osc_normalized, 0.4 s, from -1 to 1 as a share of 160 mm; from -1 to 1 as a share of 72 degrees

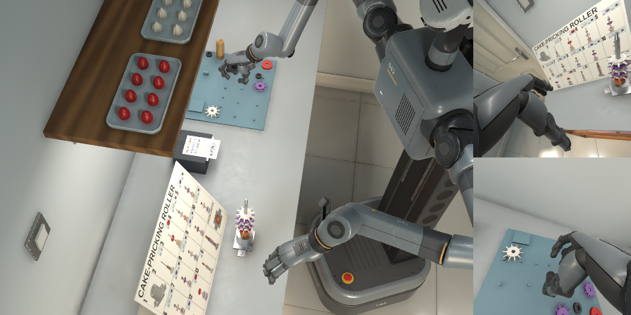R 457 -470 901, 10 13 -99, 64 -76 -4, 17, tips 17 23 108, 26 70 109, 6 44 75, -13 40 66. L 530 301 1049, 1 0 -100, -100 0 -1, 96, tips 17 13 122, 29 -106 123, 6 -107 125, -18 -107 121. Base. Camera 841 835 2437, -16 -53 -83, -96 28 1

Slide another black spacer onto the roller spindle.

[-0.120, -0.563, -0.113, -0.013, 0.008, -0.079, 0.63, 0.000, 0.000, 0.000, 0.000, 0.000, 0.000, 0.000, 0.000, 0.000, 0.000, 0.000, 0.000, 0.000, 0.000, 0.000, 0.000, 0.000, 0.000, -1.00, 0.000, 0.000, 0.000, 0.000, 0.000, 0.000, 0.000, 0.000, 0.000, 0.000, 0.000, 0.000, 0.000, 0.000, 0.000]
